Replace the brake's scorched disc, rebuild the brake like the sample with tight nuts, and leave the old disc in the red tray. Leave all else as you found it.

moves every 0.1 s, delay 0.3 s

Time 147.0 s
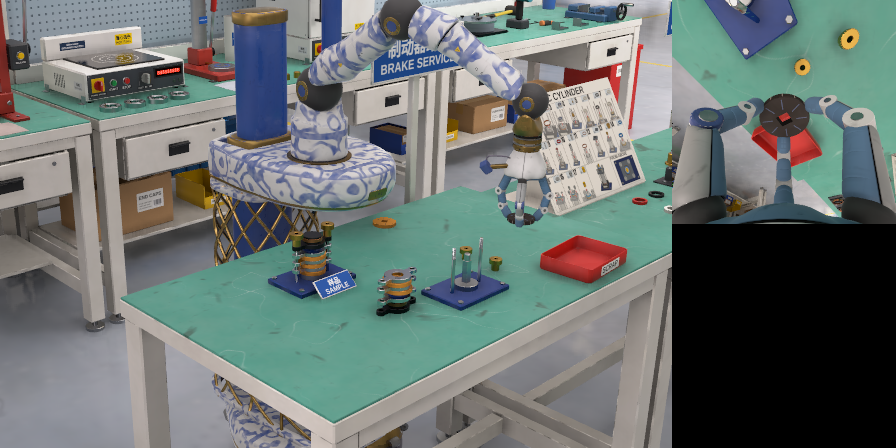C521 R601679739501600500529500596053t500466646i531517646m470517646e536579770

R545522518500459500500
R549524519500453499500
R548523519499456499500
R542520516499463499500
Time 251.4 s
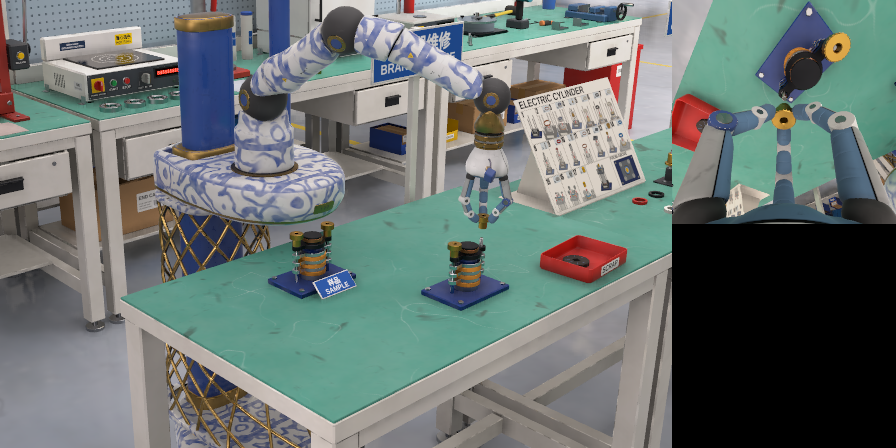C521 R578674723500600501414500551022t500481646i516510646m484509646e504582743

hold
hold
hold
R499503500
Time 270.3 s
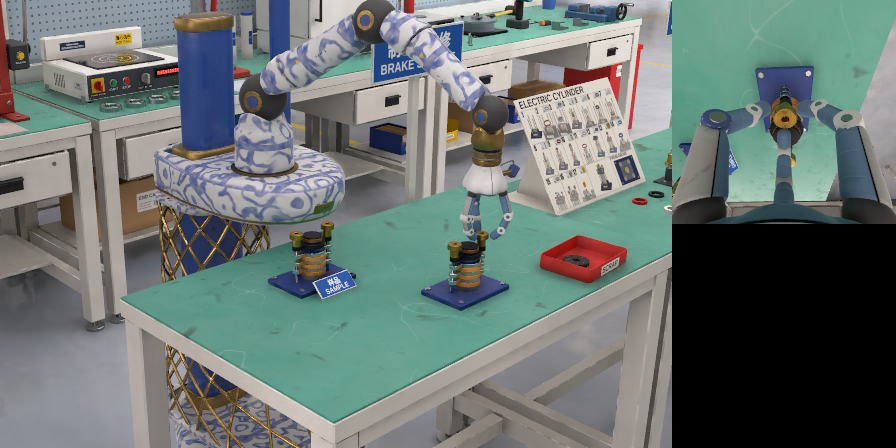C521 R577682723500600500538500408036t500474646i522513647m478513646e520580765

R500500500501446500500
R500500500500446500500e495500491
R500499500500446500500
R500500500501446500500
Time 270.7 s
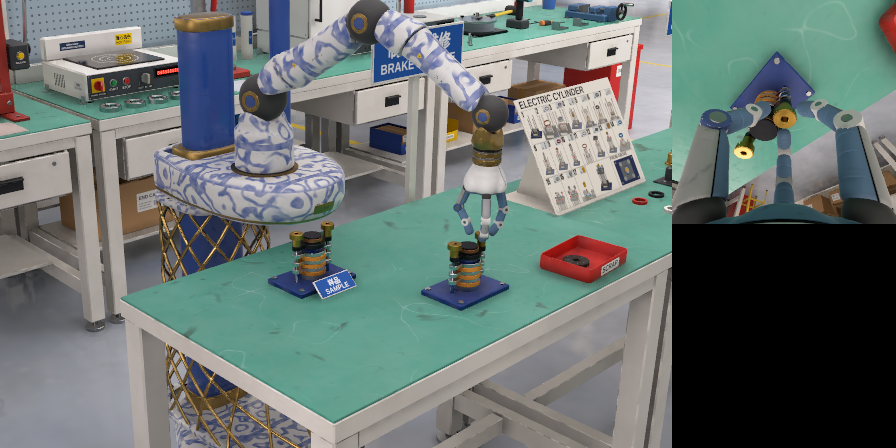C521 R578682722500600500593500464036t500474646i522513647m478513646e516579759

R500500499501447500500
R500500500500447500500
R500500500500446500500t500502500i498499500m502499500
R500500500500447500500t500505500i496498500m504498500
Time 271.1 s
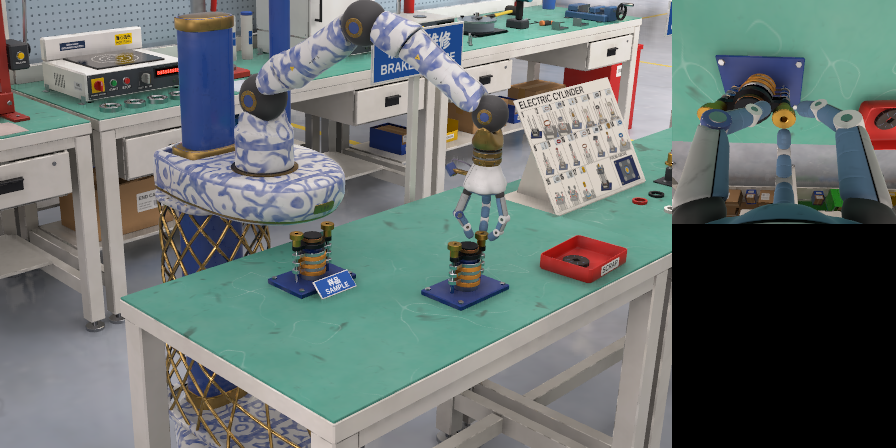C521 R578682722500600500590500544036t500474646i522513647m478513646e514580755

R500500500500447500500
R500500501501448500500t500505500i496497500m504498500
R500499500501451500500t500505500i496497500m504498500
R500500500500469500500t500499500i496497500m504498500
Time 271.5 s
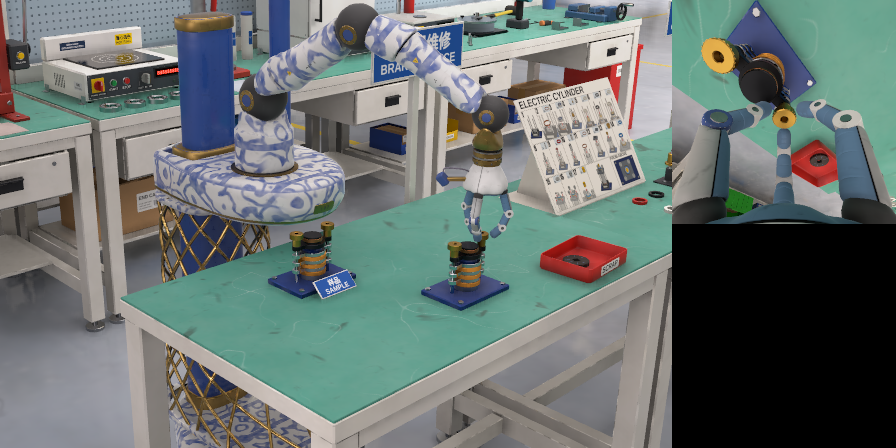C521 R578682722500600500529500596030t500477646i520512647m480512646e510581750

Rt500503499i496498498m504498498
Rt500509496i489494494m511494494
R500500499500500500500t500512495i487493493m513493493
hold
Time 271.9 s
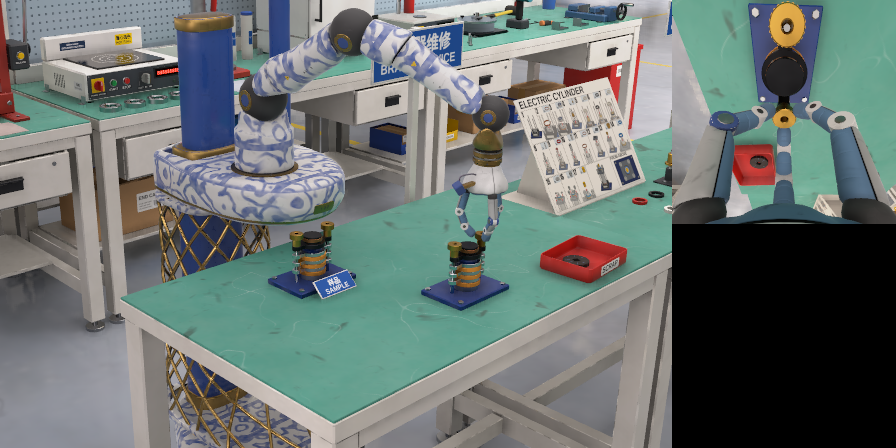C521 R578682723500600500471500596025t500479647i517510647m482510647e509583747

R500499500
R500499500500504500500
R500499500500524500500
R500499500500544500500
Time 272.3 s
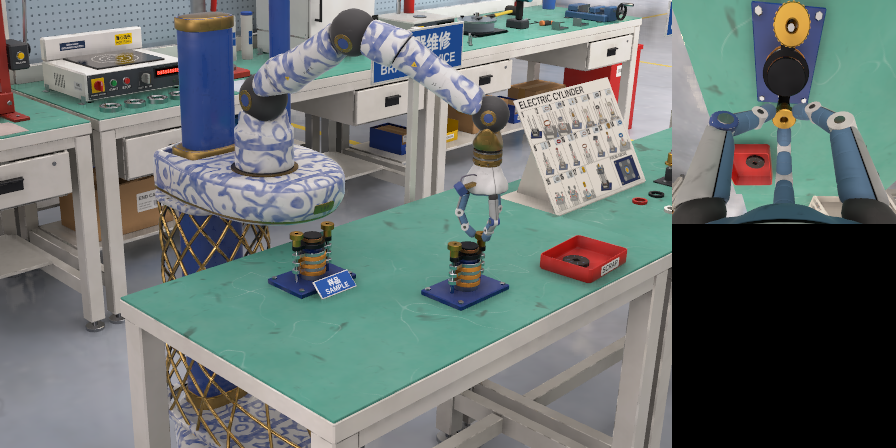C521 R578682722500600500471500596022t500481646i516510646m483510646e509583746

R500499500499553500500i487492493m512492493
R500499500499554500500t500512495i485491492m514491492
R499499500500556500500t500513494i483490490m516490491
R499499500500556500500t500514493i482490489m517489490
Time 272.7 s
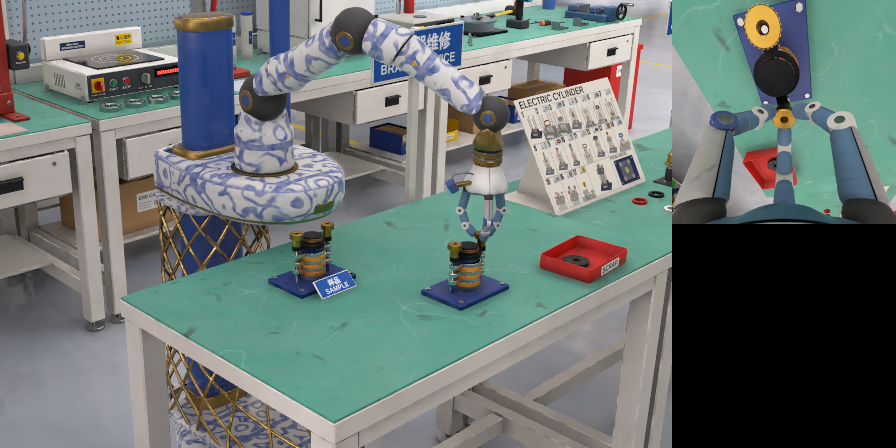C521 R578682722500600500516500599022t500481646i517510646m484510646e511581750

R499499500499555500500
R499499500499555500500i482490490
R499499500500555500500
R499499500500555500500
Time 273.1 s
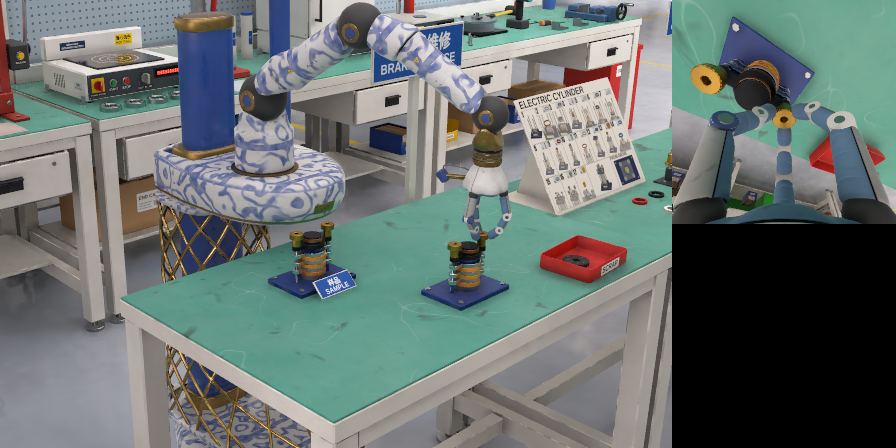C521 R578682722500600500584500554022t500481646i516509646m484510646e514580755

R499499500500555500500
R499499501499554500500
R499499501499554500500
R500499501500554500500
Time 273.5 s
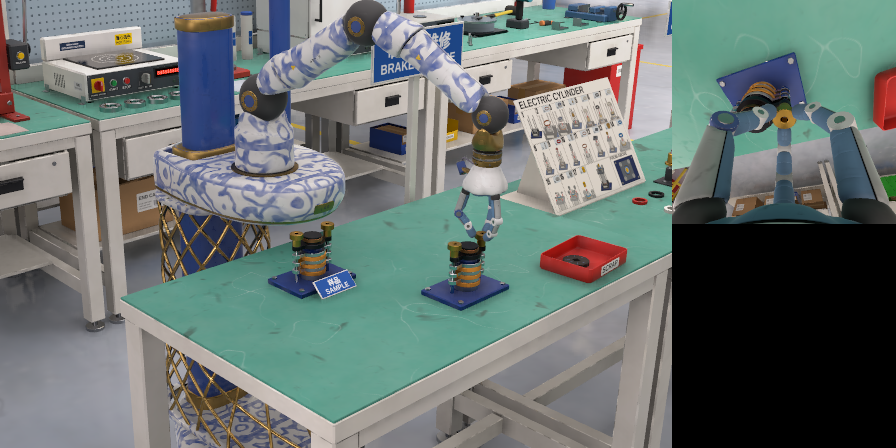C521 R578682722500600500596500471022t500482646i516510646m484510646e517580760

R500499501500555500500
R499499501500556500500
R499499501500555500500
R500499501500555501500e510505516
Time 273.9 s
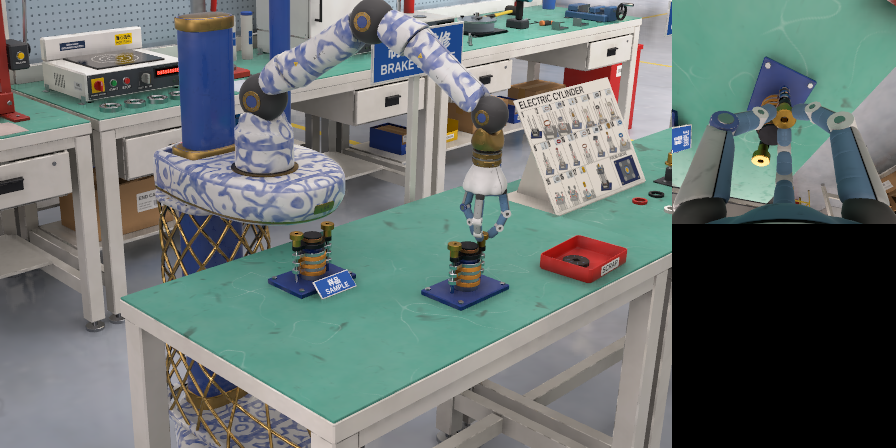C521 R578682722500600500543500410022t500482646i516510646m484510646e520580766

R500499501500554501500
R500499501499554500500
R500499501499555500500
R500499501500554500500
